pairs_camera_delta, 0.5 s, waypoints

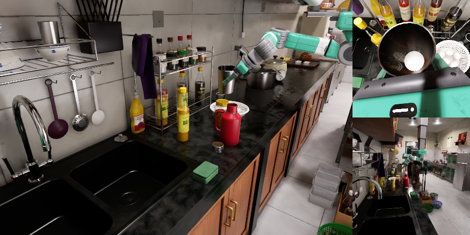R 250 -188 1166, -61 49 62, 41 -47 78, 82. Base. Camera 1416, -1 -92 -40

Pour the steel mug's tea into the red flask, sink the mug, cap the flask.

position x=-1 y=-4 z=+0 rotation rx=-5.3 ry=+2.4 rz=+5.9 grip=-9 | base forward=+0 left=+0 turn_left=+0.0
